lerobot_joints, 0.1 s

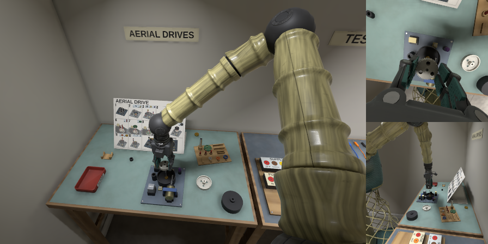R joints 121 37 34 119 -83 -48 -73, 624 -203 964, 0 0 -100, -64 -77 0, 49. Torso joints 774. Base. Head -27 39. Camera 126 -40 1633, 69 -36 -63, -46 -89 0
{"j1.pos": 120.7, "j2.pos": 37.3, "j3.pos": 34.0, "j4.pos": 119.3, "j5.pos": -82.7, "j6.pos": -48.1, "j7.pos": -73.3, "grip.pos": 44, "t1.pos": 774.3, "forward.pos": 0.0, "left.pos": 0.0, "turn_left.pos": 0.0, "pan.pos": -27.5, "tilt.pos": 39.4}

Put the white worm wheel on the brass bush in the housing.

{"j1.pos": 120.1, "j2.pos": 37.1, "j3.pos": 33.6, "j4.pos": 119.0, "j5.pos": -83.0, "j6.pos": -47.7, "j7.pos": -73.1, "grip.pos": 34, "t1.pos": 774.7, "forward.pos": 0.0, "left.pos": 0.0, "turn_left.pos": 0.0, "pan.pos": -27.5, "tilt.pos": 39.4}
